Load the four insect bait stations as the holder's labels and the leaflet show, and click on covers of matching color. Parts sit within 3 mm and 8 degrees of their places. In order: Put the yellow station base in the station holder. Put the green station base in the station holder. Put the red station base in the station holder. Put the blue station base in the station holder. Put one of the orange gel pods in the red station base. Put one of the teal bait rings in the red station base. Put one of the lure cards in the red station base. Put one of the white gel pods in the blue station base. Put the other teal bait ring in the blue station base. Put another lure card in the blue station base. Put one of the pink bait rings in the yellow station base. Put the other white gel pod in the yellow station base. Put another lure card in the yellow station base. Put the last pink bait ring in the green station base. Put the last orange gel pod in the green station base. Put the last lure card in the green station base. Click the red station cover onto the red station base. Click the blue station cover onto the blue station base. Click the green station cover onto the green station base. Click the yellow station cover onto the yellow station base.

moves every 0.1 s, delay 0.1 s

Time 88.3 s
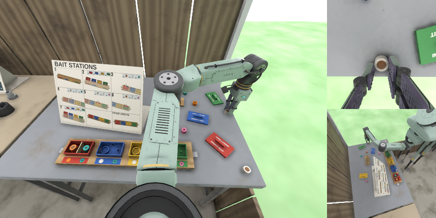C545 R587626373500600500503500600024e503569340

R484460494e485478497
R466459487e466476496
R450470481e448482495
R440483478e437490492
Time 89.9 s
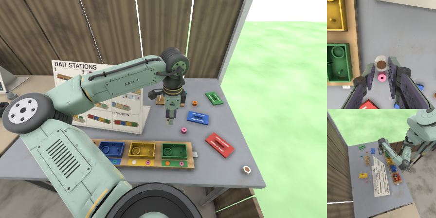C545 R504608341500600501503499600024e424562301

R437501476e470502431
R436501476e476500427
R435500476e483498426
R435500477e490498427
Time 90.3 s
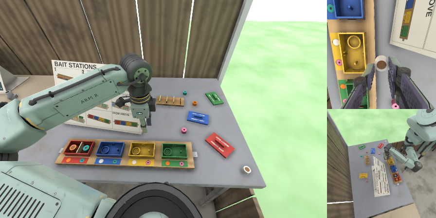C545 R481608332500600500504500600024e411563272

R435501478e496500432
R437503478e502497436
R444507480e505499447
R456511485e504505463
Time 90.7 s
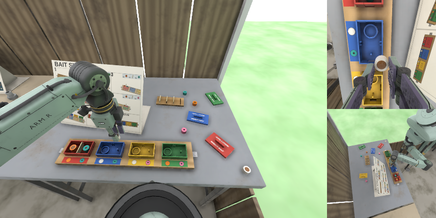C545 R452609321501600500504500600024e408563243

R473516491
R488517496
R498512499
hold
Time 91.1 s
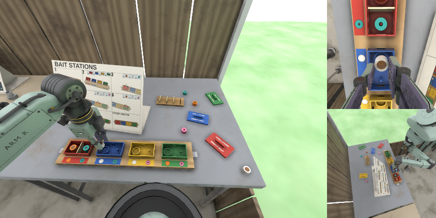C545 R439615317500600500504500600024e409566232

hold
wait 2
R502501500
R504501500
R504502500
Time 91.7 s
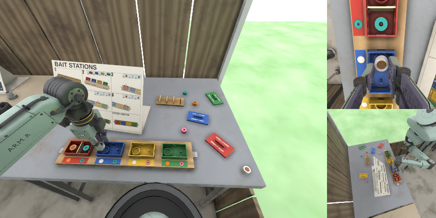C545 R439616317500600500504500600024e409567233

R502504500
R501506500
R500506500
R500506500
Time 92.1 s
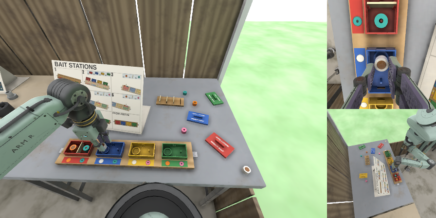C545 R440617317500600500504500600024e409568233

R500506500
R501506500
R500506500
R500506500
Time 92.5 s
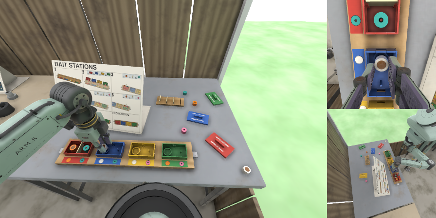C545 R441620317500600500504500600024e409569233

R500504500
R500502500e501496500
Re501496500
R500501499500500500510
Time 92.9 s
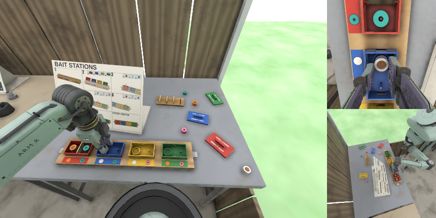C545 R441621317500600500504500600024e409570233

R500501500500500500503
R500500500
hold
hold
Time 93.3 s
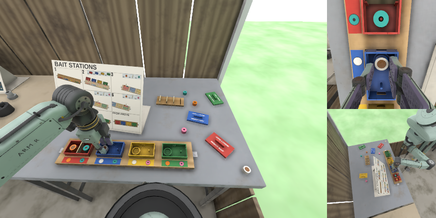C545 R441622317500600500504500600027e409569233

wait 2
R500487500
R504475501500500500512
R520468507e501479517
R540472513e500475531
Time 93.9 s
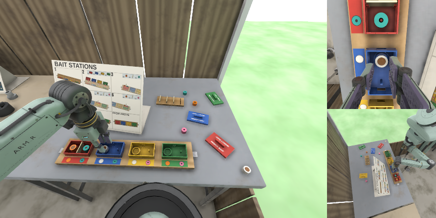C545 R441617317500600500504500600027e409567233

R555482518e500476545
R561491520e503477553
R561497520e507478556
R562499521e511480560
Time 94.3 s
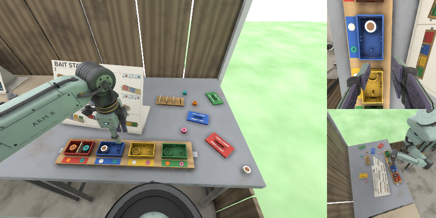C545 R458609322499600500504500600039e409557250

R561501526e516483565
R557501532e517500571
R553500540e523505573
R549501545e528502566
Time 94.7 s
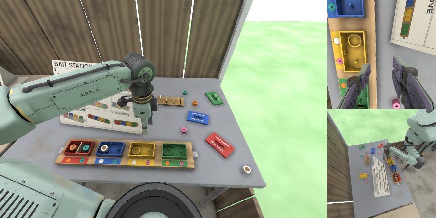C545 R485608334499600500504500600039e416551277

R545500548e534496558
R542500552501500499500e538497554
R535500556e537501547
R529501559e538504543
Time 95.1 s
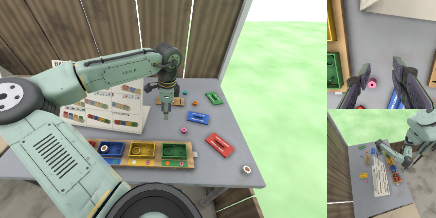C545 R504608353499600499504501600039e430550303

R525501561e539506539
R523501562e541507536
R523500562e544508534
R524501563e549509533
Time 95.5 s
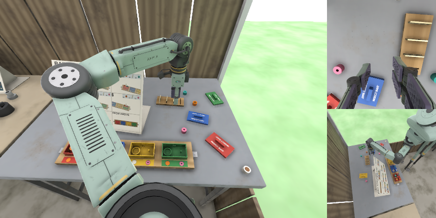C545 R515608377500600499504501600039e446552320

R524503563e554511531
R523506561e557512527
R519510553
R514514541
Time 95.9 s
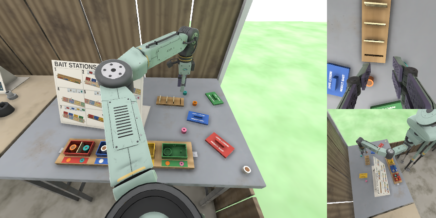C545 R524609399500600498504502600039e469557333

R508518526
R503518513
R499512505
hold
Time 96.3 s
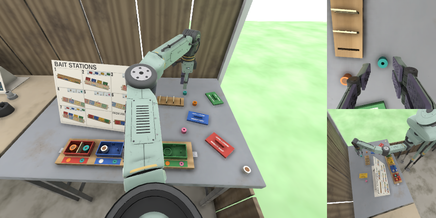C545 R530615413500600499504501600039e482563338

hold
hold
hold
hold
R499500500
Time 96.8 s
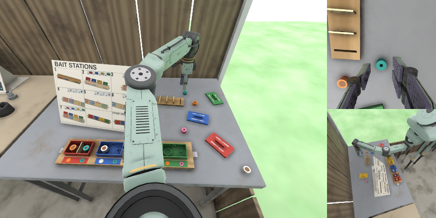C545 R530616414500600500504500600039e482563338

hold
hold
hold
R503508500
R505516500
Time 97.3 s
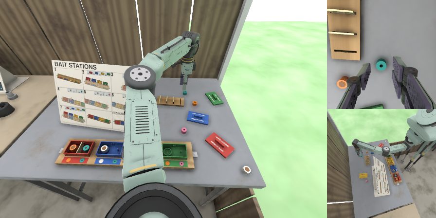C545 R530617414500600500504500600039e481563338

R504521499
R502519500
R500515500
R500511500e499501500
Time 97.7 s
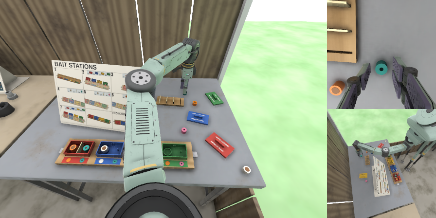C545 R531624414500600500504500600039e481567338

R500506500e500498500
Re499499499
hold
R500500500500500500480
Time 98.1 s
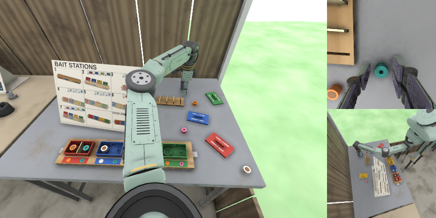C545 R531627414500600500504500600039e481568338

hold
hold
hold
hold
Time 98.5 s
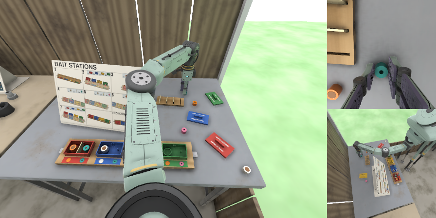C545 R531627414500600500504500600024e481568338

hold
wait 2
R500488500
R499474498
R494462487
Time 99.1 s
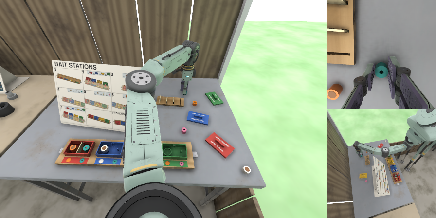C545 R531626414500600500504500600023e481567338

R488460473e471474488
R481469458e454475481
R477480447e445480476
R474492441e443486472
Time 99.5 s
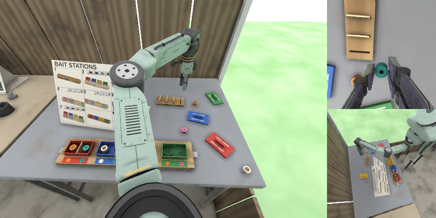C545 R527610404500600501504499600023e470558334

R475498441e449489470
R475500440e452492468
R476500441e456494467
R475500440e458494464
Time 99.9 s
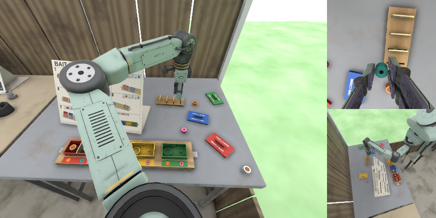C545 R517608380500600502504498600023e448552321

R474501440e461495461
R470501442e462496457
R466501446e463500454
R459500450e463503449
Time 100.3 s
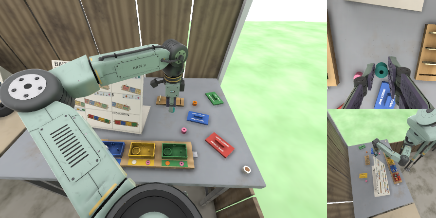C545 R506608357500600501504499600023e432550305

R454500454e464508444
R452500458e468511441
R450501461e472514438
R446501464e476517435
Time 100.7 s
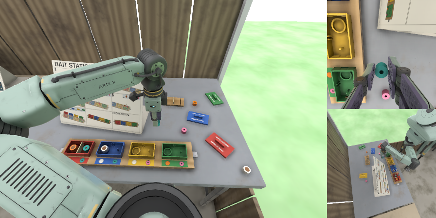C545 R489608338500600501504499600023e417553282

R444501469e482518435
R442503471e487520435
R444505472e492521438
R453508476e497519450
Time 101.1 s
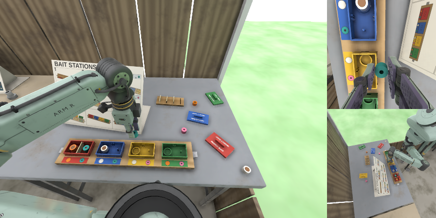C545 R466608324501600501504499600023e409560255

R463512481
R477516489
R491517496
R498511500
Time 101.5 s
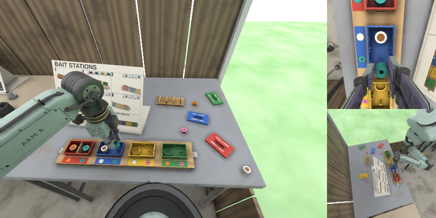C545 R451613316501600500504500600023e408568238

R500504500
hold
hold
hold
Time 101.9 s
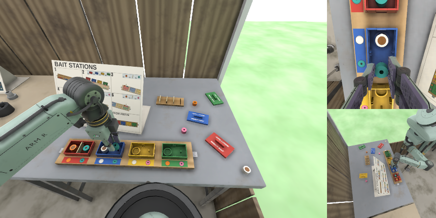C545 R450616316500600500504500600023e408570238

hold
hold
hold
R501500500
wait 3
R499501500
R499503500
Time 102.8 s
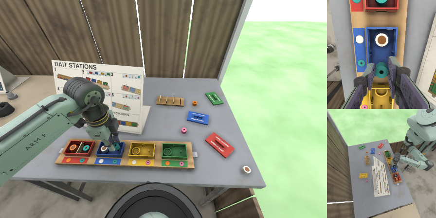C545 R451616316500600500504500600023e408570238

R499505500
R500506500
R500506500
R500506500
